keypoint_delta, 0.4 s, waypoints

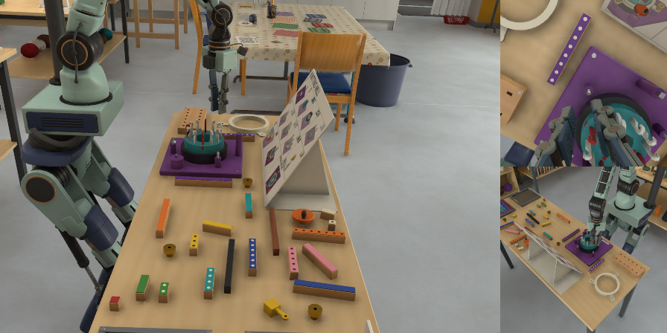R -76 539 1452, 0 100 0, 72 0 -69, 22. Base. Camera 686, 2 46 89, 100 -4 0

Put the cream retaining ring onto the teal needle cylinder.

R525538589482502568520500432 B500500500
